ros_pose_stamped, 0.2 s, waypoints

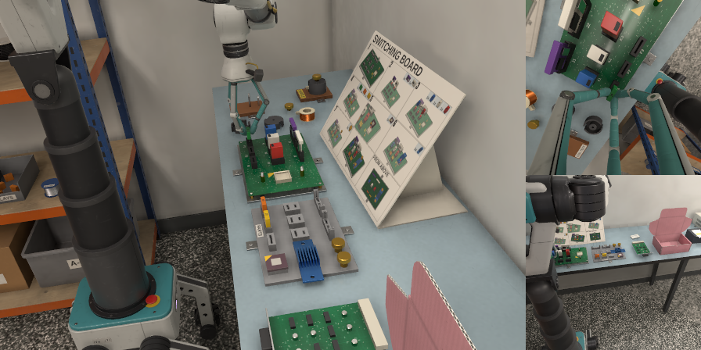R 425 32 49, 1 0 -100, -100 -1 -1, 4, tips 0 -11 199, 4 5 198, -5 5 198. Base. Camera 388 -1090 616, 5 84 -53, 99 -12 -9
pose: {position: {x: 0.4254, y: 0.0316, z: 0.0490}, orientation: {x: -0.712, y: 0.702, z: -0.002, w: 0.004}}
gripper: {position: 0.0037}
thumb: {thumb_x: 0.0000, thumb_y: -0.0114, thumb_z: 0.1990}
index: {index_x: 0.0036, index_y: 0.0051, index_z: 0.1977}
middle: {middle_x: -0.0050, middle_y: 0.0051, middle_z: 0.1976}
base: {forward: 0.0000, left: 0.0000, turn_left: 0.000}

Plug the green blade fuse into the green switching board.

pose: {position: {x: 0.4250, y: 0.0313, z: 0.0464}, orientation: {x: -0.712, y: 0.702, z: -0.002, w: 0.004}}
gripper: {position: 0.0150}
thumb: {thumb_x: 0.0000, thumb_y: 0.0111, thumb_z: 0.1900}
index: {index_x: -0.0182, index_y: -0.0108, index_z: 0.1853}
middle: {middle_x: 0.0166, middle_y: -0.0098, middle_z: 0.1856}
base: {forward: 0.0000, left: -0.0001, turn_left: 0.000}
